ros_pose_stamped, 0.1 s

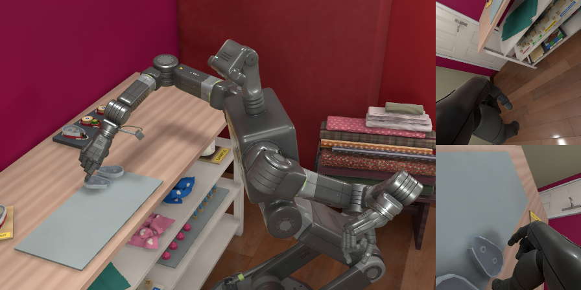R 570 -151 874, 37 -17 -92, 42 91 0, 43, tips 15 7 124, 15 86 126, 7 43 74, -10 40 66, -21 39 60. L -121 464 921, 11 40 -91, -97 26 0, 12, tips 15 -27 124, 16 -65 126, 7 -44 74, -10 -40 66, -21 -39 59. Base. Camera 401 1533 1941, -13 -85 -51, -99 16 -1
right_pose: {position: {x: 0.5705, y: -0.1505, z: 0.8737}, orientation: {x: 0.213, y: 0.955, z: -0.044, w: 0.201}}
right_gripper: {position: 0.0429}
right_thumb: {thumb_x: 0.0152, thumb_y: 0.0069, thumb_z: 0.1245}
right_index: {index_x: 0.0147, index_y: 0.0863, index_z: 0.1256}
right_middle: {middle_x: 0.0066, middle_y: 0.0435, middle_z: 0.0743}
right_ring: {ring_x: -0.0097, ring_y: 0.0403, ring_z: 0.0657}
right_little: {little_x: -0.0214, little_y: 0.0388, little_z: 0.0596}
left_pose: {position: {x: -0.1212, y: 0.4637, z: 0.9211}, orientation: {x: -0.596, y: 0.775, z: 0.127, w: 0.166}}
left_gripper: {position: 0.0119}
left_thumb: {thumb_x: 0.0147, thumb_y: -0.0275, thumb_z: 0.1242}
left_index: {index_x: 0.0157, index_y: -0.0651, index_z: 0.1259}
left_middle: {middle_x: 0.0067, middle_y: -0.0437, middle_z: 0.0738}
left_ring: {ring_x: -0.0097, ring_y: -0.0401, ring_z: 0.0658}
left_little: {little_x: -0.0214, little_y: -0.0389, little_z: 0.0593}
base: {forward: 0.0000, left: 0.0000, turn_left: 0.000}

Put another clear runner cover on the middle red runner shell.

right_pose: {position: {x: 0.5704, y: -0.1502, z: 0.8706}, orientation: {x: 0.213, y: 0.955, z: -0.044, w: 0.201}}
right_gripper: {position: 0.0425}
right_thumb: {thumb_x: 0.0152, thumb_y: 0.0070, thumb_z: 0.1245}
right_index: {index_x: 0.0148, index_y: 0.0865, index_z: 0.1256}
right_middle: {middle_x: 0.0066, middle_y: 0.0435, middle_z: 0.0744}
right_ring: {ring_x: -0.0098, ring_y: 0.0405, ring_z: 0.0654}
right_little: {little_x: -0.0207, little_y: 0.0388, little_z: 0.0591}
left_pose: {position: {x: -0.1211, y: 0.4640, z: 0.9209}, orientation: {x: -0.596, y: 0.775, z: 0.127, w: 0.166}}
left_thumb: {thumb_x: 0.0148, thumb_y: -0.0275, thumb_z: 0.1241}
left_index: {index_x: 0.0156, index_y: -0.0652, index_z: 0.1259}
left_middle: {middle_x: 0.0066, middle_y: -0.0437, middle_z: 0.0732}
left_ring: {ring_x: -0.0097, ring_y: -0.0401, ring_z: 0.0659}
left_little: {little_x: -0.0208, little_y: -0.0390, little_z: 0.0587}
